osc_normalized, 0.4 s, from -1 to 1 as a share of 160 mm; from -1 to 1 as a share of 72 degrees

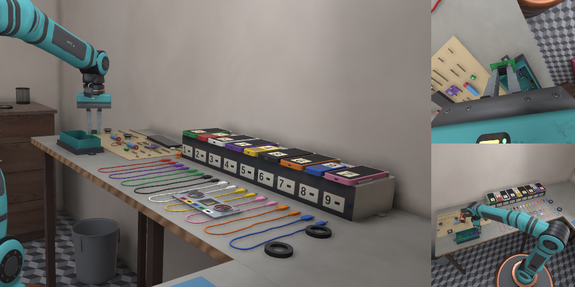R 326 436 89, 0 0 -100, -100 0 0, 18. Camera 289 -1100 360, 29 94 -20, 96 -29 5

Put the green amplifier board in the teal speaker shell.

[-0.255, 0.605, -0.009, 0.000, -0.003, 0.163, 0.77]
